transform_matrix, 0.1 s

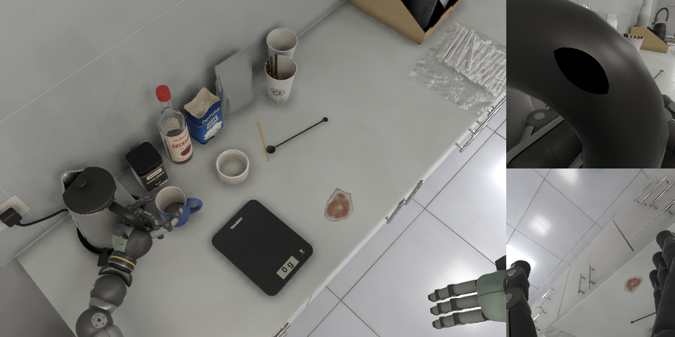R 482 -56 330, 0 0 -100, 0 100 0, 126, tips 0 -75 145, 23 74 147, 0 74 147, -23 74 147. L 774 590 129, 96 -29 -1, -29 -96 0, 57, tips 0 75 139, 23 47 71, 0 0 142, -23 50 66. Camera 321 335 1160, 47 1 -89, 1 -100 0
right matrix: -1.000 -0.001 -0.002 0.482 -0.001 1.000 -0.001 -0.056 0.002 -0.001 -1.000 0.330; gripper: 0.126; thumb: 0.000 -0.075 0.145; index: 0.023 0.074 0.147; middle: 0.000 0.074 0.147; ring: -0.023 0.074 0.147
left matrix: 0.011 -0.291 0.957 0.774 -0.003 -0.957 -0.291 0.590 1.000 0.000 -0.011 0.129; gripper: 0.057; thumb: 0.000 0.075 0.139; index: 0.023 0.047 0.071; middle: 0.000 0.000 0.142; ring: -0.023 0.050 0.066

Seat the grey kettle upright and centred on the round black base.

right matrix: -1.000 -0.002 -0.002 0.482 -0.002 1.000 -0.002 -0.055 0.002 -0.002 -1.000 0.330
left matrix: 0.012 -0.287 0.958 0.775 -0.001 -0.958 -0.287 0.592 1.000 0.002 -0.012 0.127; gripper: 0.068; thumb: 0.000 0.069 0.144; index: 0.023 0.045 0.087; middle: 0.000 -0.017 0.148; ring: -0.023 0.050 0.082
